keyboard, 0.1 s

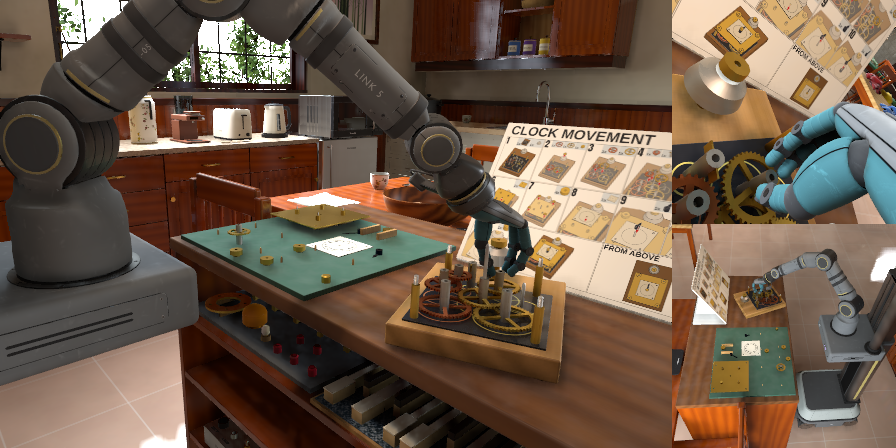R 237 240 664, 8 100 2, 97 -8 21, 15, tips 13 26 104, 20 53 106, 5 53 105. Base. Camera 323, 0 26 97, 100 -1 0

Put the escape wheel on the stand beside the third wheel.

> a10 r14 w11 q1
